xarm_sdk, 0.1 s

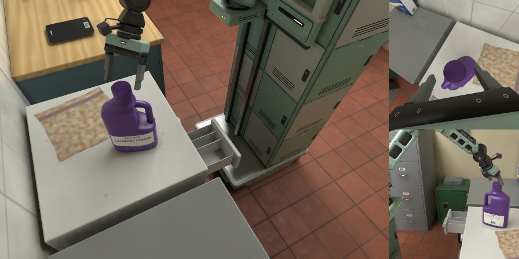R 811 173 1150, 42 36 -83, 65 -76 0, 88. Camera 886 746 1642, -29 -53 -80, -89 46 3
arm.set_servo_cartesian([810.7, 172.6, 1150.5, -179.8, -33.9, 40.4])
arm.set_gripper_position(682)

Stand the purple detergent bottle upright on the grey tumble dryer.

arm.set_servo_cartesian([821.2, 181.2, 1126.9, -179.9, -34.0, 40.4])
arm.set_gripper_position(636)
